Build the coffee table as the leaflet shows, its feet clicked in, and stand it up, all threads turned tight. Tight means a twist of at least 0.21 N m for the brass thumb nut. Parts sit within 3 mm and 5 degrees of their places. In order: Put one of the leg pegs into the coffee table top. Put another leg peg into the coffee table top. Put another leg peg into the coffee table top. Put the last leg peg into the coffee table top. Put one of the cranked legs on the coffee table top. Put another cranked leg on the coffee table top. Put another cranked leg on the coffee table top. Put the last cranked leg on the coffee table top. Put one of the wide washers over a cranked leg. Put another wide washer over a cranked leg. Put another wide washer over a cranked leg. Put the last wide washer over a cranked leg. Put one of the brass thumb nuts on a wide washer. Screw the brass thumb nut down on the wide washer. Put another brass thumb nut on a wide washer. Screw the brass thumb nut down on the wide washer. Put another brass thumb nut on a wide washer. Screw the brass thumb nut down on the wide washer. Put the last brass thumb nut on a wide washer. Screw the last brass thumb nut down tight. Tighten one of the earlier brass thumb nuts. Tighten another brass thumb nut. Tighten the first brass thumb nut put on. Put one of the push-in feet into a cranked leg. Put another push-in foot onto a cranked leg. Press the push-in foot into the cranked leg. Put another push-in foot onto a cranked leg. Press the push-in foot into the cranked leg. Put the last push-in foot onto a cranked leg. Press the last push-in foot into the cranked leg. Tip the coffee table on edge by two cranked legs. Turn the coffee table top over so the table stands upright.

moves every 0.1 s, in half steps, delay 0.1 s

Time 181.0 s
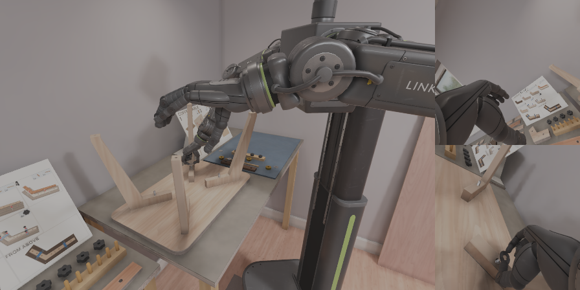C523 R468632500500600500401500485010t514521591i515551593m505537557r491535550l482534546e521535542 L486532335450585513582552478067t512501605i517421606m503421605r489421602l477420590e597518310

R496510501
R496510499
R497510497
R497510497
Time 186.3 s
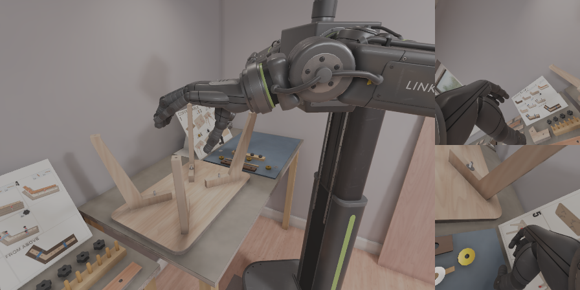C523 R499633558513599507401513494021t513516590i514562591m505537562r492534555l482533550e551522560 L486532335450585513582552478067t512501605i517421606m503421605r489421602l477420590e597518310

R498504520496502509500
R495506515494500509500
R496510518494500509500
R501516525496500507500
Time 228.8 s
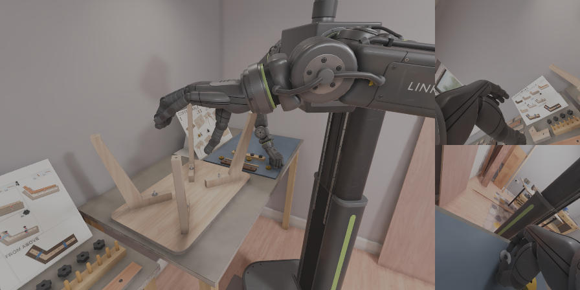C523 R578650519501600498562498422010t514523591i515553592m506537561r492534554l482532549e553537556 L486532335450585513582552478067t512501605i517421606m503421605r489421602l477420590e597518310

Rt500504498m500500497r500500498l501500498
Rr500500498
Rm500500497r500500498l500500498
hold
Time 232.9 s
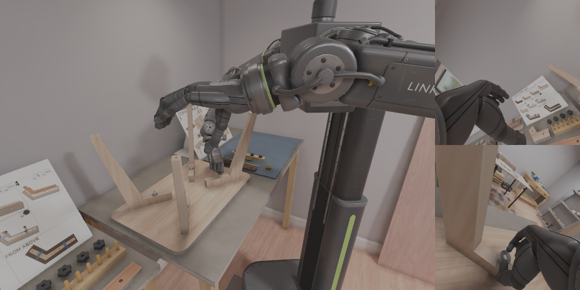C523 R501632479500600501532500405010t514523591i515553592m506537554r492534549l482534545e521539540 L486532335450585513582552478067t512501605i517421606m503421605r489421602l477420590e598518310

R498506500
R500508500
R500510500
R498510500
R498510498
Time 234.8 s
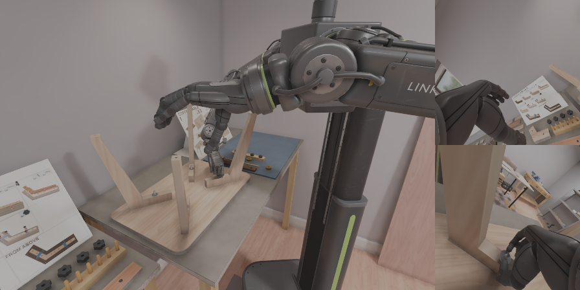C523 R501637479500600501533500405009t515523591i515553592m506537554r492534549l482534545e521542538 L486532335450585513582552478067t512501605i517421606m503421605r489421602l477420590e597518310

hold
hold
hold
Rt500502499i501497499
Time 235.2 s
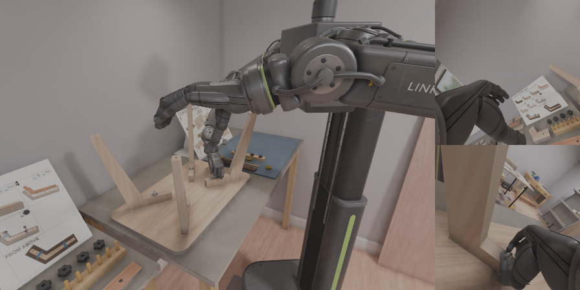C523 R501638479500600501532500405009t515523591i515553592m506537554r492534549l482534545e521543538 L486532335450585513582552478067t512501605i517421606m503421605r489421602l477420590e598518310

Rt500500499i500499500
Rt500499500i500501500
Rt500498500i500502500
Rt500497500i500503500
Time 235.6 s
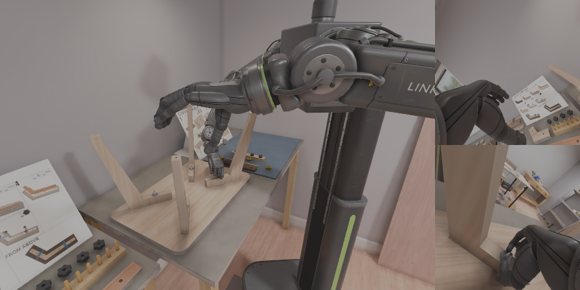C523 R501638479500600501532500405010t515522591i515554592m506537554r492534549l482534545e521543538 L486532335450585513582552478067t512501605i517421606m503421605r489421602l477420590e598518310

Rt499496500i499506500m500500501r500500501l500500501
Rt499492501i499509500m500499504r500500503l500499503
Rt499495500i499507499m500500505
Rm500500505r500500503l500499503
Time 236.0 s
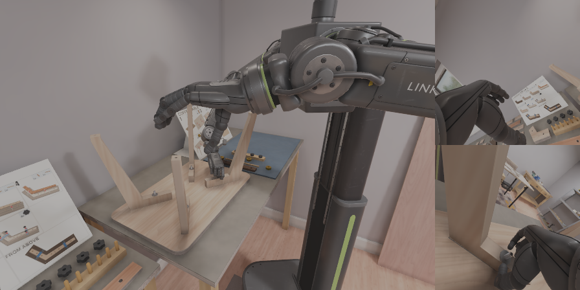C523 R501638479500600501532500405020t514516591i514561592m506536557r492534551l482533546e521543538 L486532335450585513582552478067t512501605i517421606m503421605r489421602l477420590e598518310

Rm500500504r500500503l500500502
R498488500r500500502
R498464500r500500502l500500501
R496444499m500500501l500500501
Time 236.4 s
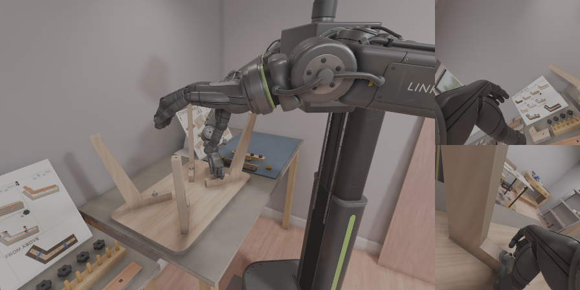C523 R501637479500600501532500405022t513515591i514564591m506536561r492534554l482533549e521543538 L486532335450585513582552478067t512501605i517421606m503421605r489421602l477420590e598518310

R497432497
R497442497
R498466498
R498488498
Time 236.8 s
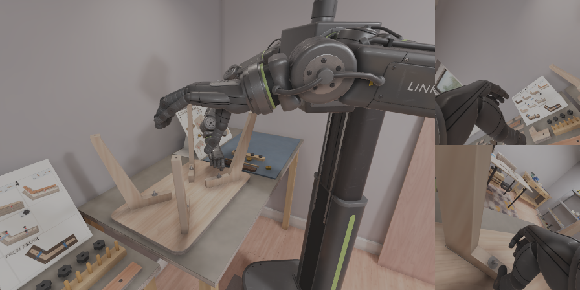C523 R501626479500600501532501405022t513515591i514564591m506536562r492534555l482533550e522536542 L486532335450585513582552478067t512501605i517421606m503421605r489421602l477420590e598518310

hold
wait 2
Rt500500501i499501502
Rt501496506i499506508
Rt500488512i498515512
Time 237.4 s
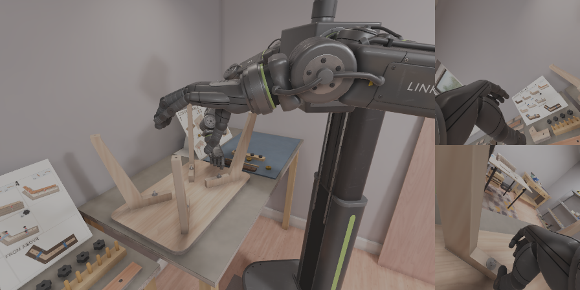C523 R501625479500600501532500405024t514514592i513566595m506536562r492534555l482533550e522535543 L486532335450585513582552478067t512501605i517421606m503421605r489421602l477420590e598518310

Rt502479512i500520510
Rt500480506
Rt499488501i501510500
Rt498494499
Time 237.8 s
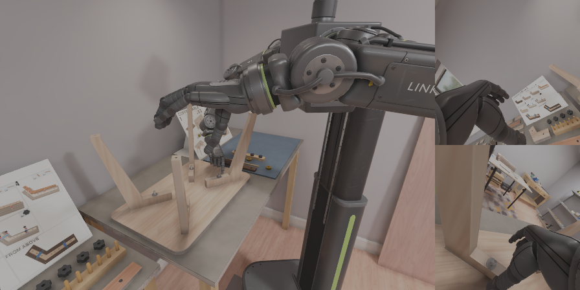C523 R501625479500600501532500405055t515493604i513586604m506536562r492534555l482533550e522535543 L486532335450585513582552478067t512501605i517421606m503421605r489421602l477420590e598518310

hold
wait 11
R502496546491516502500t500507501i500492502e553476548
R506492593483530504500t500512501i500487502e593466573
R509502629483538504500t500515501i500484501
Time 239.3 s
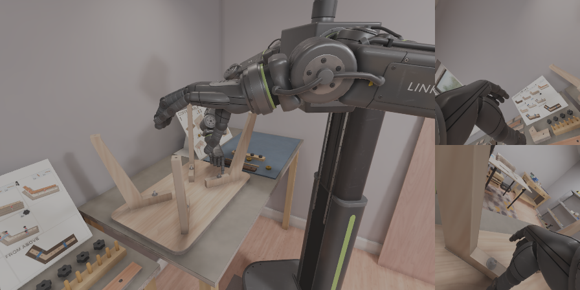C523 R501625480500600499531499405058t513491604i513588604m506536562r492534555l482533550e523535544 L486532334450585513582552478067t512501605i517421606m503421605r489421602l477420590e598518310

R507520637487538503500t500512500i500488500
R505534636494536501500t500512500i500489500
R502538633498532498500t500505500i500496500
R502534633503530497500t500509500i500493500m500500498r500500498l501500498
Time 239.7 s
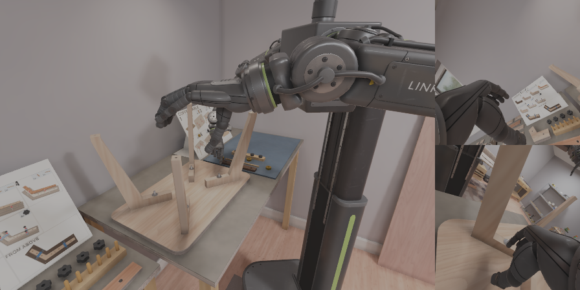C523 R503627503497600491509491401033t513508605i513570605m506536562r492534555l482533550e539532554 L487532335449585513582552478067t512501605i517421606m503421605r489421602l477420590e598518310

R504528634507528495500t500503500i500498500m499500500r500500501l501500500
R507518637511528496500i500496500r499500500e533480517
R510512633511526494500i500501500m500500501r500500501
R509516619511524494500i500501500
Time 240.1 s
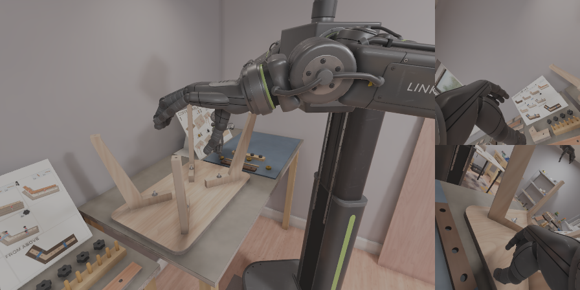C523 R504632527498600493491493401024t513514605i513565605m505536562r492534555l482533549e545531557 L486532335450585513582552478067t512501605i517421606m503421605r489421602l477420590e597518310

R508526598511520496500i500501500e518514502
R503536560e518528494
R502538529504506499500e510536490
R500528508
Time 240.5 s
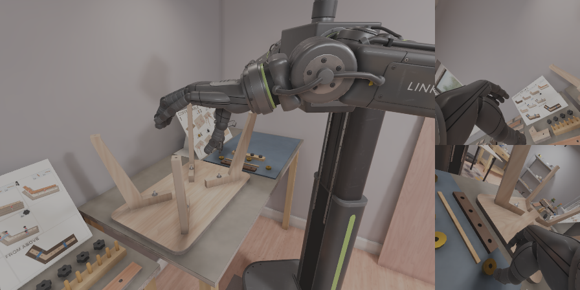C523 R505635545500600499479499402025t513513605i513566605m505536562r492534555l482533550e547533557 L486532335450585513582552478067t512501605i517421606m503421605r489421602l477420590e597518310

hold
hold
hold
hold
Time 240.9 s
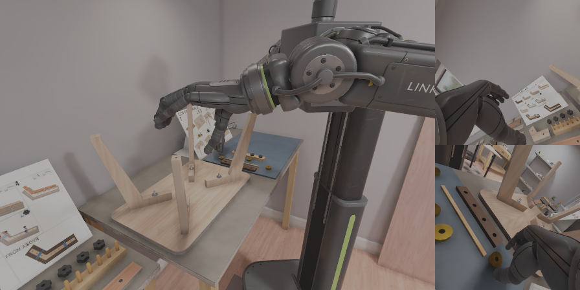C523 R506639547500600500478500402025t513513605i513566605m505536562r492534555l482533550e547536555 L486532335450585513582552478067t512501605i517421606m503421605r489421602l477420590e597518310

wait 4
R500514492
R502526490e508524493
R502538490e509538486
R501538494e510540484
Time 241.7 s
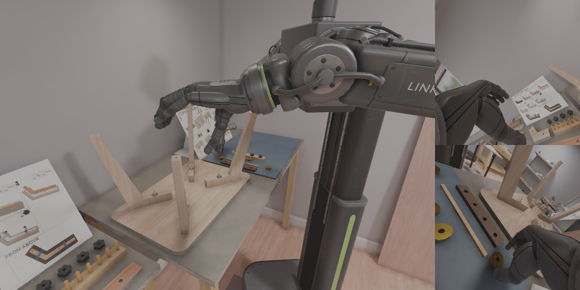C523 R506641546500600500478500402025t513513605i513566605m505536562r492534555l482533550e547538555 L486532335450585513582552478067t512501605i517421606m503421605r489421602l477420590e597518310

R501528496e506530489
R501516496e507514495
R498506498
hold
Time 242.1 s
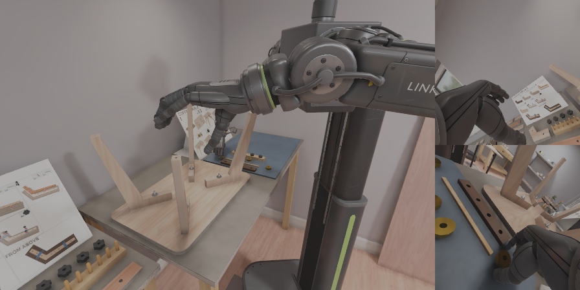C523 R506645546500600500478500402025t513513605i513566605m505536562r492534555l482533550e547543552 L486532335450585513582552478067t512501605i517421606m503421605r489421602l477420590e597518310

hold
Rt500503500i500497500
Rt500505500i500495500
Ri500495500
Rt500505500i500495500
Rt500504500i500494500
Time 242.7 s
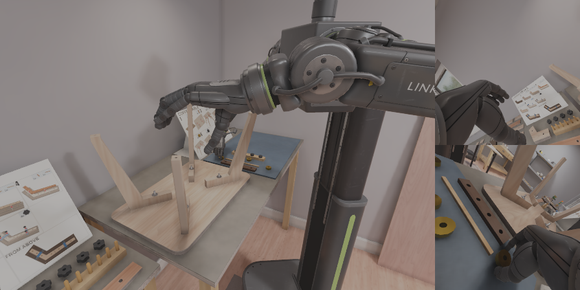C523 R506646545500600500478500402019t513517605i513561606m505536562r492534555l482533550e547543552 L486532335450585513582552478067t512501605i517421606m503421605r489421602l477420590e597518310

Rt500504500i500494500
Rt500502499i500497499
Rt500507498i501493498m500500499r500500499
Rt500512497i501489497m500500497r500500497l500500498
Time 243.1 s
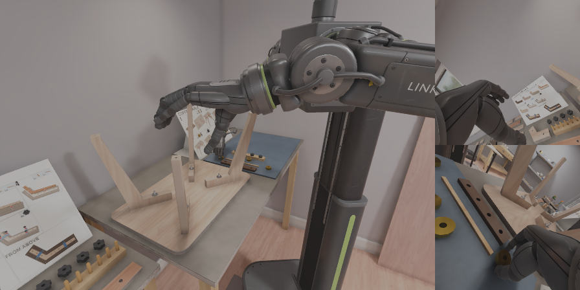C523 R506646545500600500478500402016t513519605i513558606m505536562r492534555l482533550e547543552 L486532335450585513582552478067t512501605i517421606m503421605r489421602l477420590e597518310

Rt501513497i502489497
Ri501488497m500500497
Rt501508498i501492498m500500497r500500498l501500498
Rt501505499i500495499r500500498
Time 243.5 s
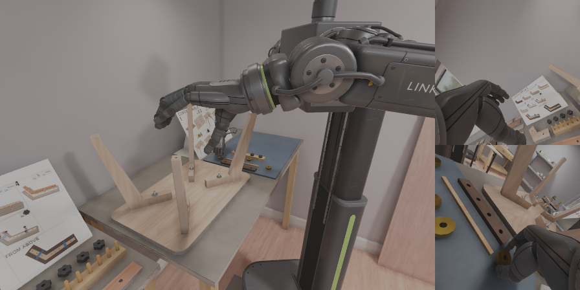C523 R506646545500600500478500402014t512520604i513557605m506536559r492534552l482533548e547543552 L486532335450585513582552478067t512501605i517421606m503421605r489421602l477420590e597518310

Rm500500498r500500498l500500498
Rm500501498l500501499
Rm500501499r499501499
hold
R498490498
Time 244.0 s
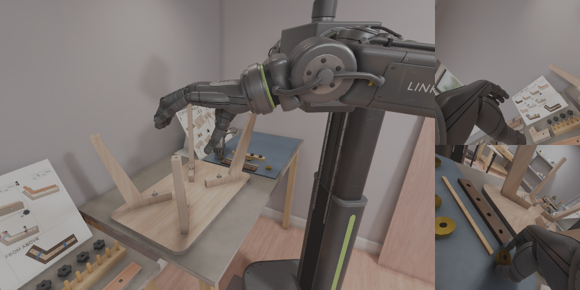C523 R506646546500600500478500402016t513519604i512558605m506537556r492534550l482534546e547543552 L486532335450585513582552478067t512501605i517421606m503421605r489421602l477420590e597518310

R498472498
R495450493500504498500e529454529
R493430484502510498500
R484414460504524499500
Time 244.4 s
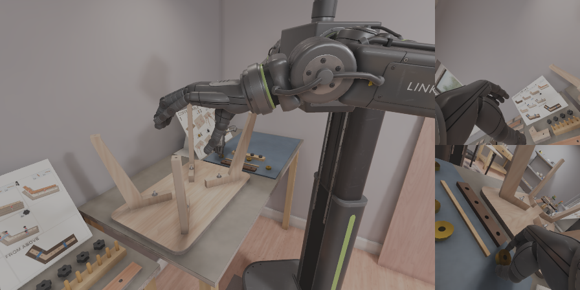C523 R506642545500600500477500403016t513519604i512558605m506537556r491535550l482534546e549539554 L486532335450585513582552478067t512501605i517421606m503421605r489421602l477420590e597518310

R472402429507544497500t500506499i501494499
R464410408509554498500t500508499i501493499l500500499
R463432406506554499500t500509499i501491498m500500499r500501499l500501499
R464452410504548501500t501510498i502490497m500500498r500501498l500501498
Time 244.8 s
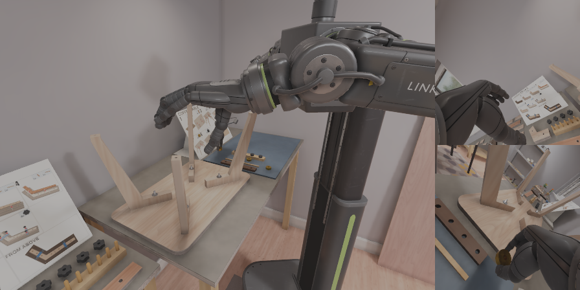C523 R503626537501600505458505410015t513520604i512558605m506537556r491535550l482534545e554525560 L486532335449585513582552478067t512501605i517421606m503421605r489421602l477420590e597518310

R467466417502544500500t501511498i502489497
R466476421500542500500t502512497i502488497m500500498r500501498
R461486426500540502500l500500499
R458492428499540504500
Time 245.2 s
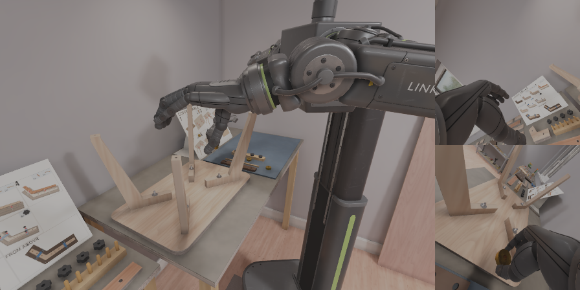C523 R497619524503600507435507425015t512520604i513557605m506537554r491536548l482535544e553522561 L486532335450585513582552478067t512501605i517421606m503421605r489421602l477420590e597518310

R452500426501544504500
R440508419499554506500e498566481
R421512422498566508500
R410516434496574507500
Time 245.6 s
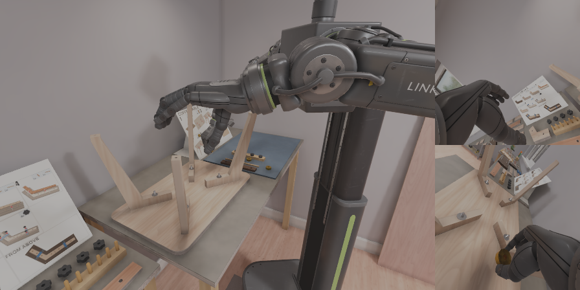C523 R490619511503600506418506443014t513520604i513557605m506537553r491536547l482535543e550530558 L486532335450585513582552478067t512501605i517421606m503421605r489421602l477420590e597518310

R405518449494574507500
R406524463492572507500
R420532474493560505500
R448542487495540503500
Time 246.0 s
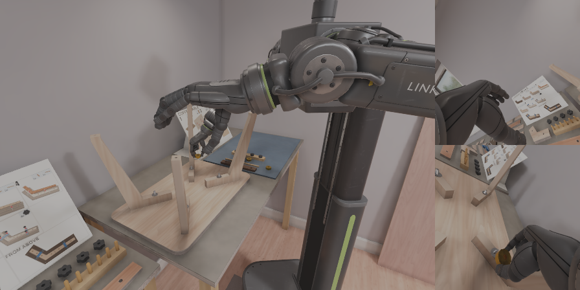C523 R474621501502600502402502482014t513520604i513557605m506537553r491536547l482535543e546548549 L486532335450585513582552478067t512501605i517421606m503421605r489421602l477420590e597518310

R475544495
R490532498
R496518499
hold
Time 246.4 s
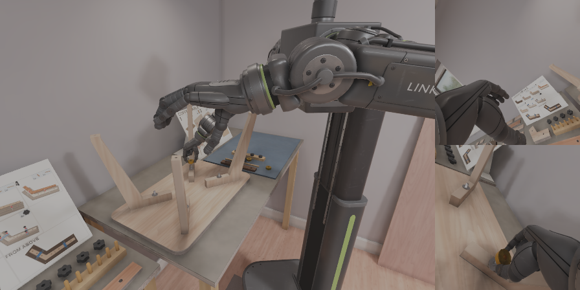C523 R468627499500600499400500499014t513520604i513557605m506537553r491536547l482535543e544557542 L486532335450585513582552478067t512501605i517421606m503421605r489421602l477420590e598518310

hold
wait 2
R498502498500502500500
R498504500
R500508500502502500500
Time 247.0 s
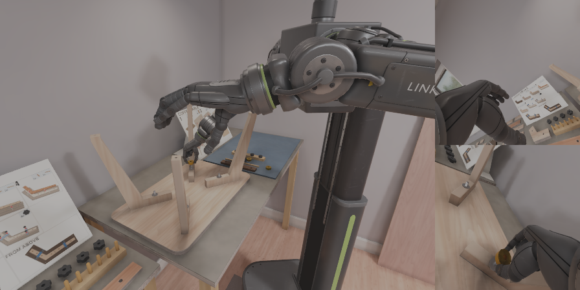C523 R468628499500600499400500500014t513520604i513557605m506537553r491536547l482535543e544557542 L486532335450585513582552478067t512501605i517421606m503421605r489421602l477420590e597518310

R500510500
R500512498
R498512498
R498512498
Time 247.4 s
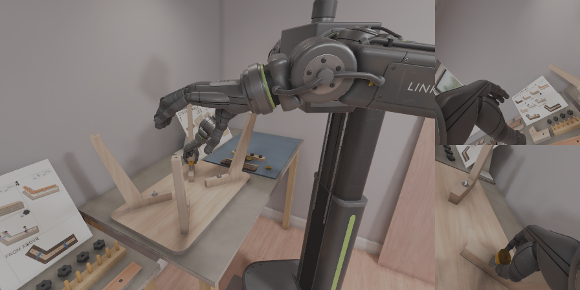C523 R468629500500600500400500500014t513520604i513557605m506537553r491536547l482535543e544557541 L486532335450585513582552478067t512501605i517421606m503421605r489421602l477420590e597518310

R498512500
R498514500
R498516498
R498516498
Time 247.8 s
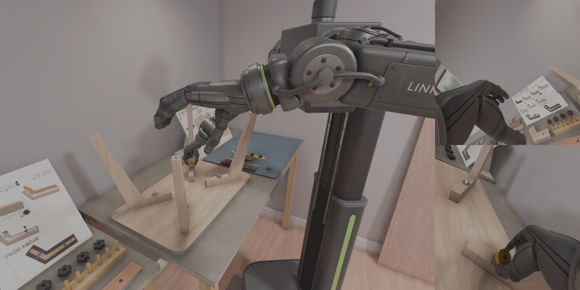C523 R468630500500600500400500500014t513520604i513558605m506537553r491536547l482535543e544558541 L486532335450585513582552478067t512501605i517421606m503421605r489421602l477420590e597518310

R498514498
R498514500
hold
R498508498
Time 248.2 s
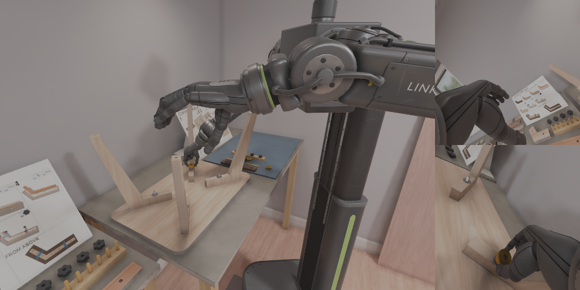C523 R468632500500600500400500500014t513521604i513558605m506537553r491536547l482535543e544559540 L486532335450585513582552478067t512501605i517421606m503421605r489421602l477420590e597518310

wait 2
Rt501506499i501492498
Rt500501500i500499500
Rt500499500i500501500
Rt500498500i500501500
Rt500498500i500501500
Rt500497500i500502500
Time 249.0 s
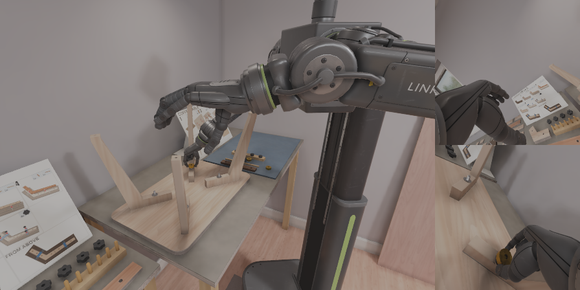C523 R468633500500600500400500500017t513519604i513561606m506537553r491536547l482535543e544559539 L486532335450585513582552478067t512501605i517421606m503421605r489421602l477420590e597518310

Rt500493500i500507500m500499503r500499502l500500501
Rt500492500i500508500m500500505r500498503l500499503
Rt500493500m500500506r500497504l501498504
Rm500500505r500499505l501499504
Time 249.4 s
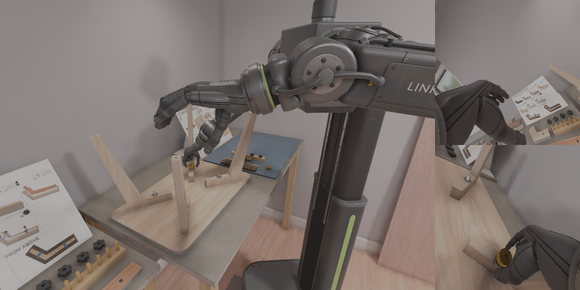C523 R468633500500600500400500500027t513513604i513567606m506537556r492535550l481534545e545559539 L486532335450585513582552478067t512501605i517421606m503421605r489421602l477420590e597518310

Rm500500504l500500503
Rm500500503r500501503l500500502
Rr500500502
Rl500500501
Rr500500501
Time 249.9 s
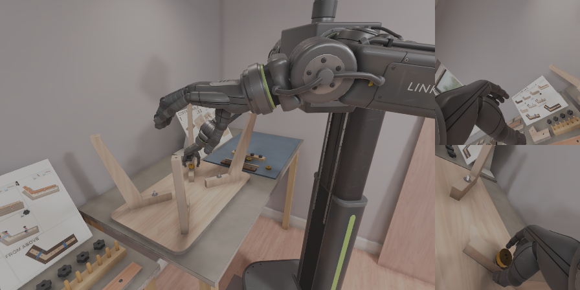C523 R468633500500600500400500500030t513510604i513569606m506537562r492534555l482533549e544559539 L486532335450585513582552478067t512501605i517421606m503421605r489421602l477420590e597518310

R504504499
R507506497l501500501
hold
R500504498
hold
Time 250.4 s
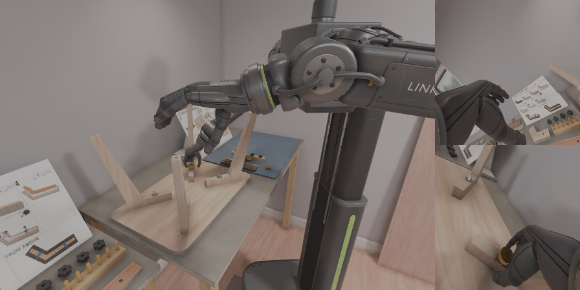C523 R470633499500600500400500500030t513510604i513569606m506537562r492534555l482533550e545559540 L486532335450585513582552478067t512501605i517421606m503421605r489421602l477420590e597518310

hold
hold
hold
R498504500
hold
hold
R498504500
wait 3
R500504500
R503504505
R507504506
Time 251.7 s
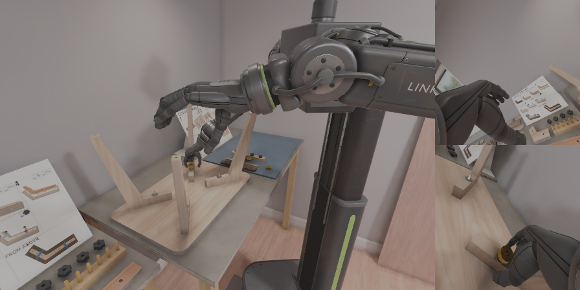C523 R470633500500600500400500500030t513510604i513569606m506537562r492534555l482533550e545559540 L486532335450585513582552478067t512501605i517421606m503421605r489421602l477420590e597518310

R509502508
R509502508
R509502508i500499500
R509504506
